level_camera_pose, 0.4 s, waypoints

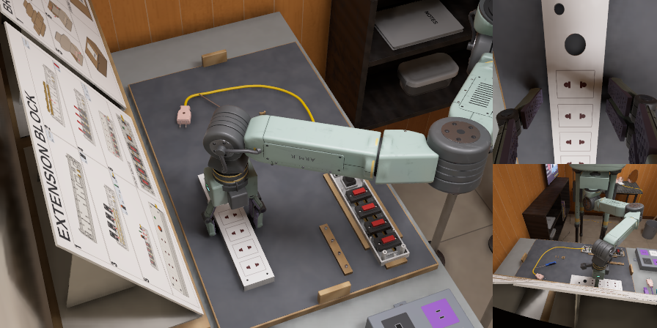R -49 1083 779, 0 100 0, 94 0 34, 76. Base. Camera 1124, -2 76 65, 100 2 0
R488771445500600500594500534076 B500500500

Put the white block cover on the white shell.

R488771445500600500594500534051
